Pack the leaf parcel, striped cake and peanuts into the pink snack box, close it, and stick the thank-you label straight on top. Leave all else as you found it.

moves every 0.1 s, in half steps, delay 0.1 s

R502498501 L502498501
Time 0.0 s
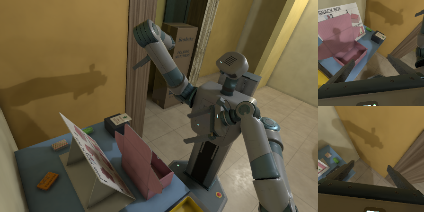C533 R479620550430572504524518595128e494546474 L551629411434567533517470594128e614632322

R502496501 L502496501
R502488501e499492496 L502488501e502494501
R504476501e499480496 L504478501e502482501
R504464501e499466497 L504464501e502470501
R504454501e497458497 L504454501e502460501
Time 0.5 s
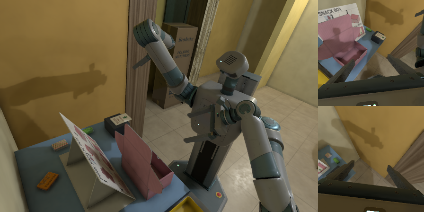C533 R479617550430572504524518596128e494543474 L551626411434567533517470594128e614628322

R504444501e500452494 L502444501e500450500
R502436501e503450490 L502436501e500440500
R502438501e503450490 L502438501e500444500
R502440501e501450492 L504440501e500446500
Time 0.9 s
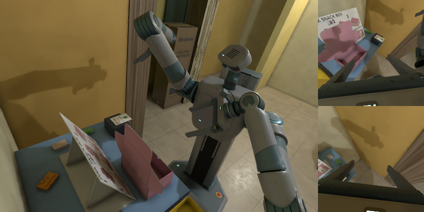C533 R479607550430572504524518595128e494534473 L551617411434567533517470594128e614618322

R504444501e499450496 L504446501e500450500
R504446501e499450496 L501446503e502450501
R504448501e497452497 L502448501e503454499
R502448501e497452495 L502448501e503452499
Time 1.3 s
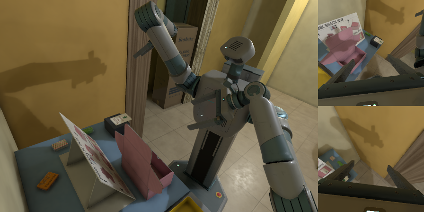C533 R479598550430572504524518595128e495524473 L551607411434567533517470594128e614609322

R502450501e497452497 L504450501e503456499
R502448501e499450496 L504448501e502452501
R504446501e499450496 L504446501e500452500
R504444501e500450494 L502444501e500450500
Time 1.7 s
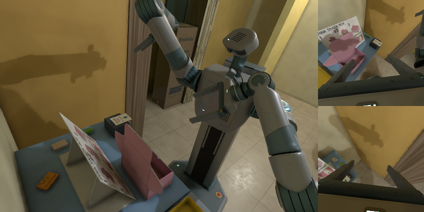C533 R479589550430572504524518595128e494515473 L551598411434567533517470594128e614600322

R504448501e497452495 L502448501e502454501
R502448501e497452495 L502450501e503454499
R502446501e497452495 L504448501e503452499
R502446501e499450496 L504446501e502452501
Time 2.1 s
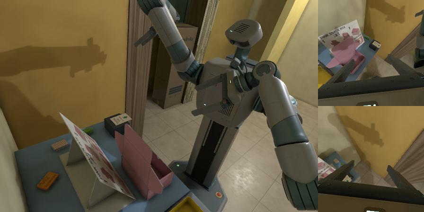C533 R479580550430572504524518595128e494506473 L551589411434567533517470594128e614591322

R504448501e499450496 L504446501e500452500
R504448501e499450496 L504446501e500452500
R504446501e499452496 L504446501e500452500
R504448501e497452495 L502448501e503454499
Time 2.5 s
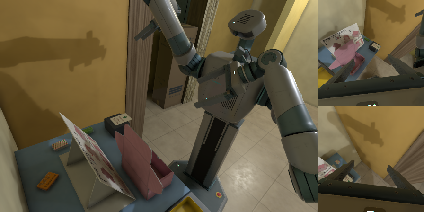C533 R479570550430572504524518595128e495497473 L551580411434567533517470594128e614581322

R502452501e497452497 L502454501e503458499
R502462501e494454500 L502462501e504466499
R502472501e494468500 L504474501
L504484501
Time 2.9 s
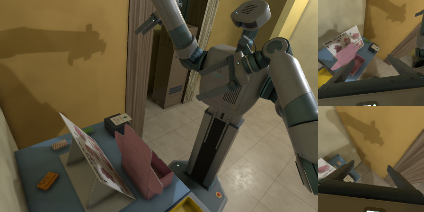C533 R479563550430572504524518596128e494488474 L551572411434567533517470594128e614574322

hold
L502496501
R504496501
hold
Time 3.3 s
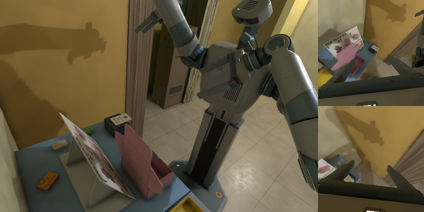C533 R479562550430572504524518595128e494488474 L551571411434567533517470594128e614574322

hold
hold
B497496491
B491490476
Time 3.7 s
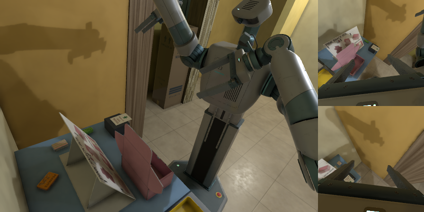C533 R479562550430572504524518595128e494488476 L551571411434567534517470594128e613574323

B485483459
B480478445
L498496516 B477475437
B477475436
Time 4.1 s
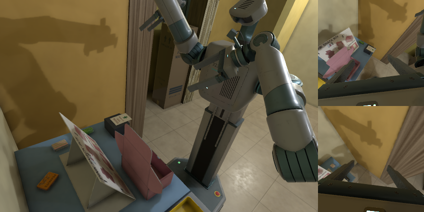C533 R489562577432572514537517591128e494488506 L542571430439567542529470591128e589573336

B479477442
B483481453
B489488469
hold
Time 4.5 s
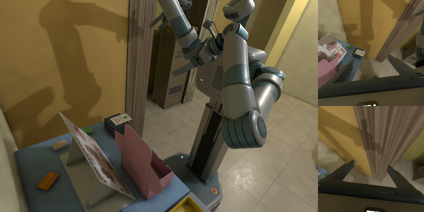C533 R505562609434572524550518585128e498488532 L534571456446568551543470585128e569574352

hold
hold
hold
hold
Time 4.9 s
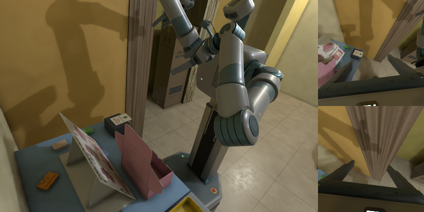C533 R506561609435572525551517584128e498488532 L534571455447567552544470585128e569574352

hold
hold
hold
hold
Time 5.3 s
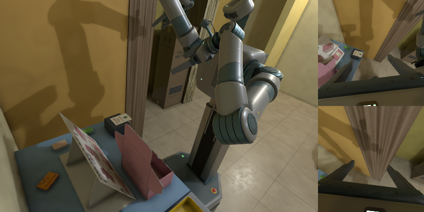C533 R506562610435572525551518584128e498488533 L534571457447567551544470585128e568574352

hold
R504500500
R508502504498502498500
R510504504
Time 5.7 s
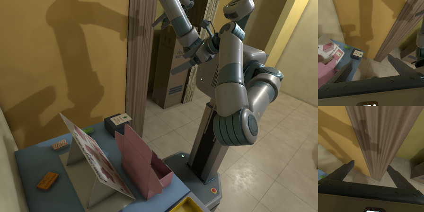C533 R506562610435572525551518584128e498488533 L534571456447567552544470585128e568574352

R512506502498504494500
R514508500496504492500e478520500
R516510500496506490500e470526504
R520514502494506490500e468528508
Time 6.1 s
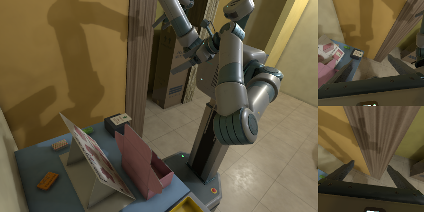C533 R508563610437574525553517583128e496489533 L534571456447567551544470585128e568574352

R524518504494508488500e466530510
R530518504492510486500e464534512
R534518504492512482500e460540509
R538520503492514480500e456546511
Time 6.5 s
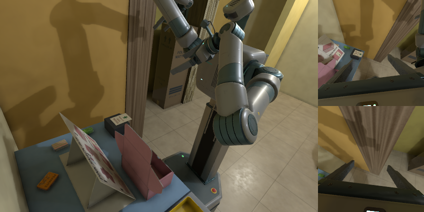C533 R511566611444579525558516580128e491494536 L534571456447567551544470585128e568574352

R540520503492516480500e454550513
R544518503490518478500e452556517
R550516503490522476500e452560519
R554514501490524474500e452566523
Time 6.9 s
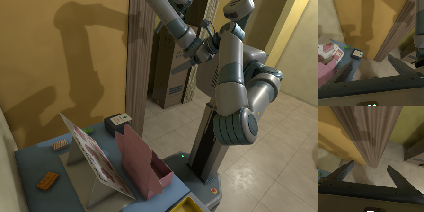C533 R517570611457587525567512573128e484502539 L534571456447567551544470585128e568574352

R560512499490526474500e452568527
R564510497490528472500e454574531
R566504495492532470500e458578531
R568500493492534470500e455584537 L504498500
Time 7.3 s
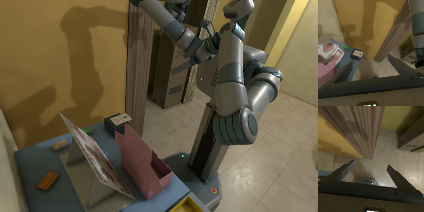C533 R528572611478594525581503559128e474516546 L534571456447567551544470585128e568574352

R570494489494538470500e461586543
R574488487494540468500e465590550
R576480483496544468500e469592552
R574474477496546466500e475594556
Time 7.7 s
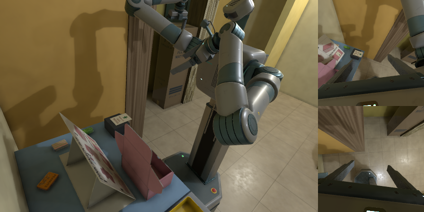C533 R540571609502597524591488539128e468531555 L534571456447567551544470585128e568574352

R572468471498550468500e479594560
R568462465502552466500e487594560
R565454461504556466500e495592566
R561448453508558466500e501592570
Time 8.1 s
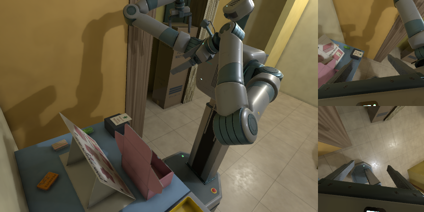C533 R552566604529594520594469510128e466547566 L534571456447567551544470585128e568574352

R553444447510562468500e509586576
R545440441514564468500e519582582
R537438434518566468500e527576584
R527438428522566468500e533568582
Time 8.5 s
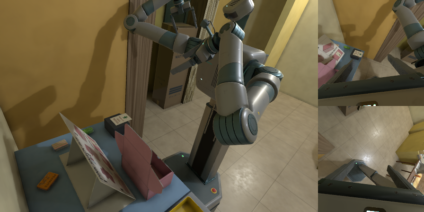C533 R561556595553584511583452473128e469561581 L534571456447567551544470585128e568574352

R515440422526568470500e539562585
R503442418528568470500e545552585
R493448420532566472500e551542583
R485452424532560472500e553534579
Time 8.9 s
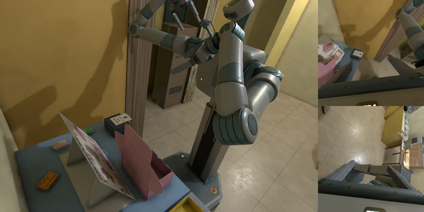C533 R562546581570572499554447435128e476570596 L534571456447567551544470585128e568574352

R483458432528552472500e555528575
R483462440524542472500e553520567
R483464448518532474500e551512561
R483466452516526474500e551504557
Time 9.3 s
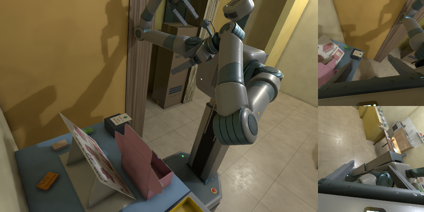C533 R559539571578561489526453416128e483574605 L534571456447567551544470585128e568574352

R481470452514522476500e549494551
R481472452514520476500e549488547
R477474450516520478500e547480545
R475478450516520478500e543472541
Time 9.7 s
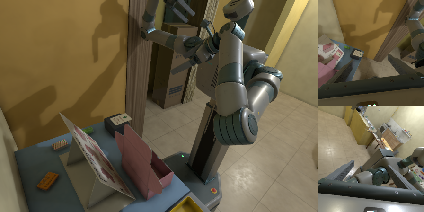C533 R555534562585550484506459409128e492573615 L534571456447567551544470585128e568574352

R471482448518520480500e541468539
R469486448518520482500e540462533
R467490446518520482500
R465494446520520484500e534452518
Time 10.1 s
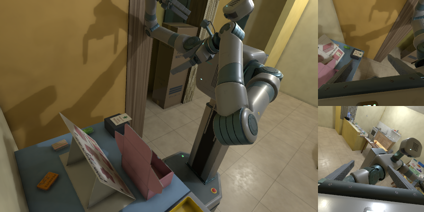C533 R548530552589539478489471405128e502566623 L534571456447567551544470585128e568574352

R463500445520518484500e532442516
R463504445522516486500e528436512
R465510446522516486500e520440504
R465514448522516488500e514442498
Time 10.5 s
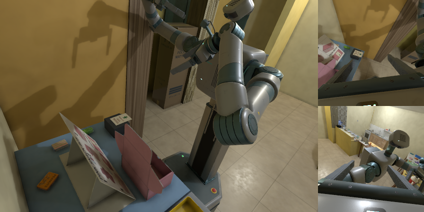C533 R541531543590533473477485404128e507555625 L534571456447567551544470585128e568574352

R463518447522514490500e510438494
R463522451522512490500e506436488
R465524452524510490500e500434482
R467530454524510492500e496438478
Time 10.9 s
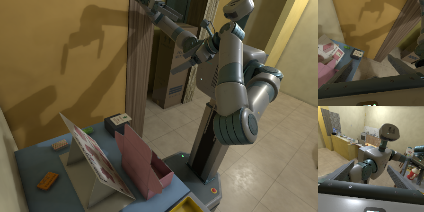C533 R534534534591531471469501405128e508544624 L534571456447567551544470585128e568574352

R469532456522508492500e492440474
R471534458522508492500
R473538462522506492500
R474540464522506494500
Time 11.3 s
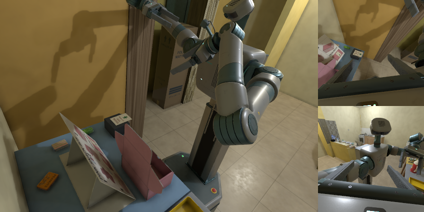C533 R528539527591530471466514407128e507537620 L534571456447567551544470585128e568574352

R476540466522504494500
R478540468520504496500
R480542470520502496500
R482544474518500496500e477460456
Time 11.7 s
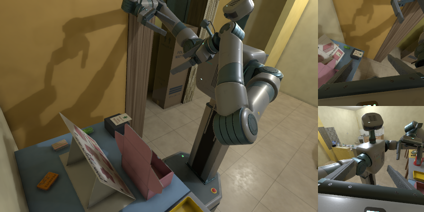C533 R523547521592530473464529411128e503527612 L534571456447567551544470585128e568574352

R484542476518500494500e475462452
R486542478518500496500e475466454
R488542480518500496500e475472454
R492540482516498496500e473476456
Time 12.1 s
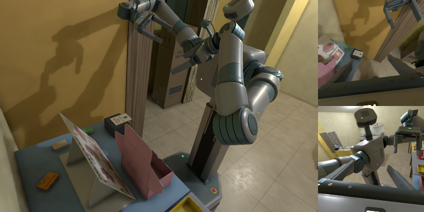C533 R520554517593529476466539414128e499522606 L534571456447567551544470585128e568574352

R494538484514498496500e475480456
R494536484514498496500
R496534486512498498500
R496532488512498498500
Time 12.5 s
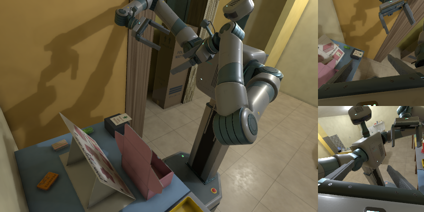C533 R518561514594528480468548418128e495519599 L534571456447567551544470585128e568574352

R498530490510498498500
R500528492510498498500e480490464
R500524494508498498500e482490466
R500520494508498498500
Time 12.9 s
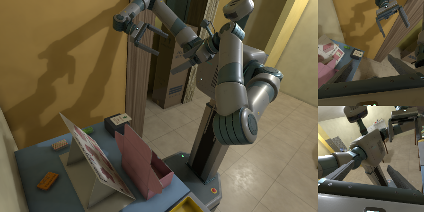C533 R517568512595528484470554421128e491517592 L534571456447567551544470585128e568574352

R502518494506498498500
R502516496506498498500
R502512498
R502508498
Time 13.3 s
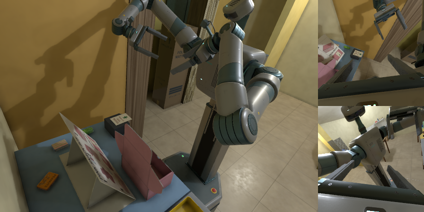C533 R516571511595527486472558423128e489517588 L534571456447567551544470585128e568573352

R504506498502500500500
hold
hold
hold
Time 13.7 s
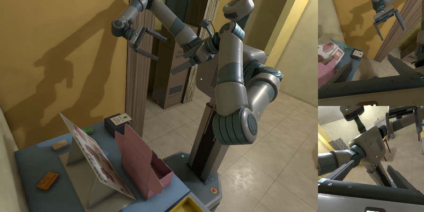C533 R516572511595527486473559424128e488517588 L534571456447567551544470585128e568573352

hold
hold
hold
R506496500
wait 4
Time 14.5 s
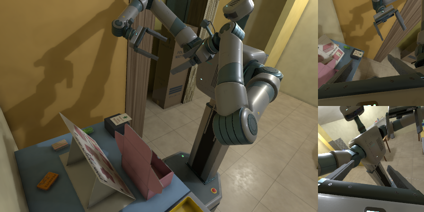C533 R516572511595527486473558424128e488517588 L534571456447567551544470585128e568574352

hold
R502502504500500502500
R498506508502502504500
R494514516502502508500
R490520522504504510500
R486528530504506514500e510522534
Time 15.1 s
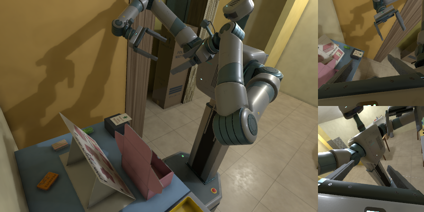C533 R515574513594530486470558424128e489517590 L534571456447567551544470585128e568574352

R480534536506508516500e511532546
R475542540506510518500e513542554
R471550544506510520500e515548556
R467558544508512522500e517556558
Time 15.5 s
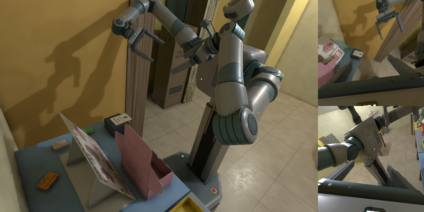C533 R510582520590540481459557429128e492525601 L534571456447567552544470585128e568574352

R463564544508514524500e519564560
R459572543508516526500e521572560
R455580541508518526500e519578556
R452586535510520526500e517592554
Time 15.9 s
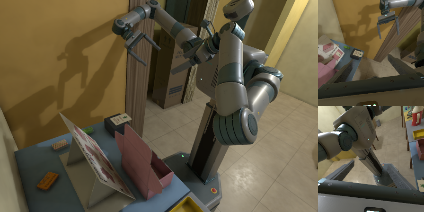C533 R503594528581554475445553436128e497538612 L534571456447567552544470585128e568574352

R450592529510522526500e515600548
R446596521510522528500e513606540
R442600511508524528500e512614532
R438602499506524526500e508618524
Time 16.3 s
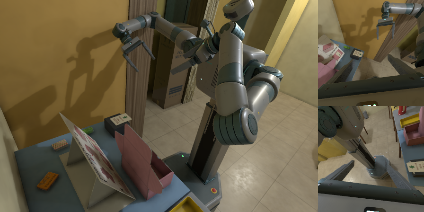C533 R492611532567567468429546447128e500557620 L534571456447567552544470585128e568574352

R436602487506526526500
R436600477506526524500
R434594465504526524500
R433588453502526524500e468440468
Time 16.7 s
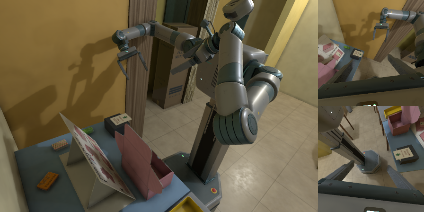C533 R481629529551576460416537461128e499563621 L534571456447567551544470585128e568574352

R431582439502526524500
R431574427500526524500
R431564417498526522500
R435554409496524522500e441470429
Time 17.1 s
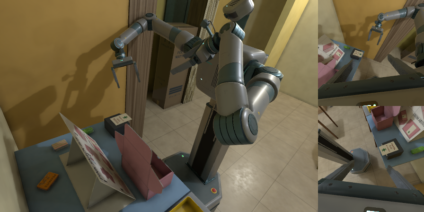C533 R468643517535582454407525474128e490552611 L534571456447567551544470585128e568574352

R439542403494522520500
R443532401494520520500e445480425
R447520399494520518500e447480421
R453512401492518518500e453486425
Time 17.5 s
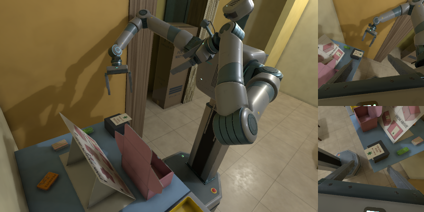C533 R457650501519584449402514486128e480548598 L534571456447567551544470585128e568573352

R459504405492516516500e459490431
R465500412492514514500e463494433
R471494420492514512500e469494440
R477492428494512510500e473494444
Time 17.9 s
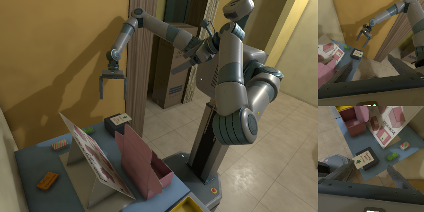C533 R450651485508583444400505494128e474547587 L534571456447567551544470585128e568573352

R483490440494508510500e479498456
R489490452496506508500e482502464
R492492468496504506500e488506478
R496492480e492506486
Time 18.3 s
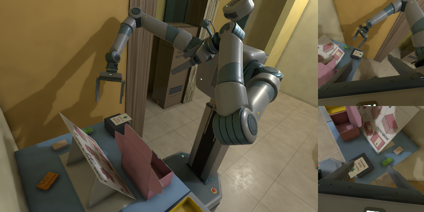C533 R447650476501581442400501499128e471546580 L534571456447567551544470585128e568573352

R500496490e496504494
Re496506494
Re498504498
Re498504498
Re498504498
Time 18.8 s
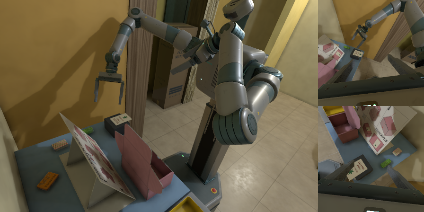C533 R446650475501581441400500499128e471546580 L534571456447567551544470585128e568573352

Re498504498
Re498504498
Re498504498
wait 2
B500501502
B500507512
B500516528
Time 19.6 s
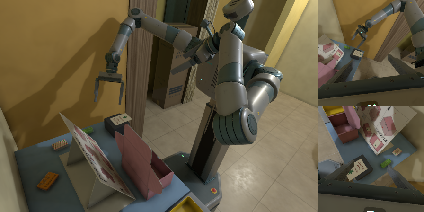C533 R446650474501581441400500498128e470546577 L534571456447567551543470585128e570573351

B499523539
B499523538
B500515525
hold
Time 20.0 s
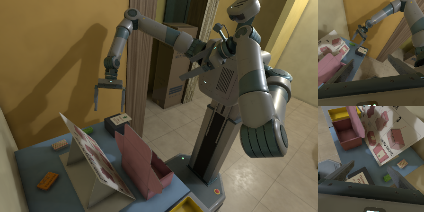C533 R456650448507581442401500488128e468546555 L546571439441567546535470589128e591574340

hold
hold
hold
hold
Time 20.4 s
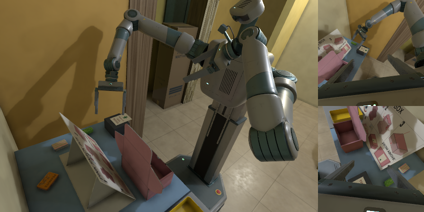C533 R454650450508581441401500488128e468547556 L544571441442568545534470589128e590573341

hold
hold
hold
hold
